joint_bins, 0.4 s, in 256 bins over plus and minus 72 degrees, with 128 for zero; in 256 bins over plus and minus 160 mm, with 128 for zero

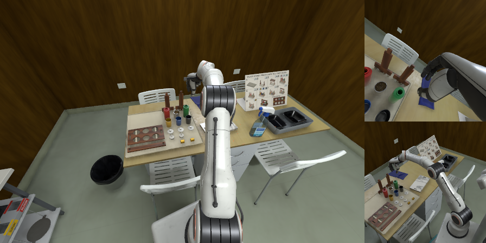R joints 27 45 60 13 39 -43, 839 -317 218, 13 -2 -99, 98 -16 13, 37, tips 22 37 177, 33 95 178, 9 96 178, -14 57 94, -31 55 84. Torso joints 473. Base. Head -24 43. Camera 18 121 794, 66 -29 -69, -40 -91 0

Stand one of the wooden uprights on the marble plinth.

121 136 112 115 131 146 69 128 128 128 128 128 128 128 128 128 128 128 128 128 128 128 128 128 128 128 128 128
